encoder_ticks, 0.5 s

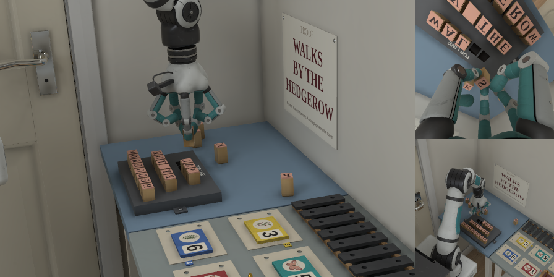R joints -19 33 106 1 41 -51, 556 175 83, 0 1 -100, 36 93 1, 16, tips 0 -23 147, 26 -9 108, 6 10 147, -8 10 147, -26 -8 108. Torso joints 670. Camera 107 -1126 559, 33 88 -34, 93 -37 -6
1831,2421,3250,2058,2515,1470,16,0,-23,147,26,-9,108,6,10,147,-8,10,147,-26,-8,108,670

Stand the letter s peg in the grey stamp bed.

1837,2385,3313,2059,2490,1319,1,0,-14,142,26,-9,108,3,2,142,-5,4,144,-26,-8,109,670
